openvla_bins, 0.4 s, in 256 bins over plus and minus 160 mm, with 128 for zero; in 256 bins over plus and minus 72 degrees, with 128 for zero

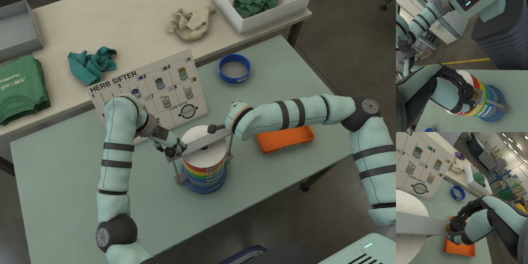R 113 -30 855, 3 46 89, 11 -88 45, 38, tips 13 14 104, 18 65 105, 4 65 105. L -82 56 816, 4 46 89, -98 -15 12, 38, tips 12 -14 104, 18 -65 105, 4 -65 105. Base. Camera 1062, -3 -46 -89

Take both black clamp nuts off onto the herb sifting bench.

128 128 128 128 128 128 101 127 133 128 127 123 128 127 123 128 129 128 127 128 128 128 103 128 124 128 128 132 128 128 132 128 128 128 128
